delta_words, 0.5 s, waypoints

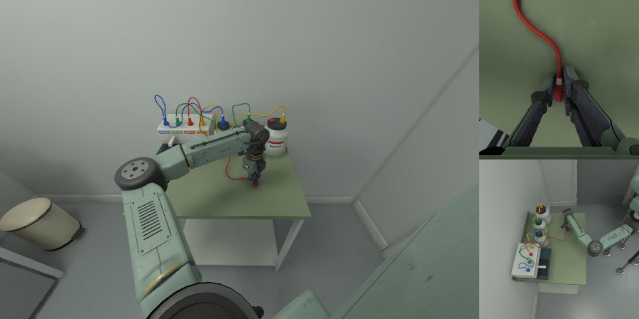R 57 539 469, 0 100 0, 69 0 73, 13. Base. Head -30 41. Camera 557, 0 66 75, 100 0 0

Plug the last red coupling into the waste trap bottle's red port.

R up 22 away 2 tipaway 1 cw 1 tipleft 1 close 12 B500500500
